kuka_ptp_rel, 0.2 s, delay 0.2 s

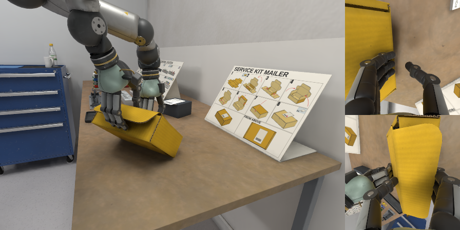R joints 107 8 -124 105 -56 -21 -1, 576 -12 157, 49 4 -87, -87 -8 -49, 62, tips 0 -18 145, 23 61 147, 0 61 147, -23 61 147. L joints 86 -14 -144 22 -50 47 -30, 709 21 82, 4 -10 -99, 100 3 4, 22, tips 0 15 145, 23 -24 149, 0 -25 148, -23 -25 149. Torso joints 786. Base. Camera 235 -430 310, 75 59 -31, 62 -78 3

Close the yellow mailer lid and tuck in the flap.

R: PTP_REL {A1 2.06, A2 0.71, A3 1.81, A4 3.24, A5 -2.37, A6 1.64, A7 2.70}
R: GRIP(55.7)
R: SET_index({index_x 0.0, index_y -3.3, index_z 0.5})
R: SET_middle({middle_x 0.0, middle_y -2.9, middle_z 0.5})
R: SET_ring({ring_x 0.0, ring_y -2.9, ring_z 0.5})
L: PTP_REL {A1 -0.12, A2 -0.12, A3 -0.30, A4 -0.23, A5 0.19, A6 0.23, A7 0.16}
L: GRIP(18.9)
L: SET_index({index_x 0.0, index_y 7.4, index_z -0.5})
L: SET_middle({middle_x 0.0, middle_y 7.1, middle_z -1.4})
L: SET_ring({ring_x 0.0, ring_y 5.7, ring_z -1.3})
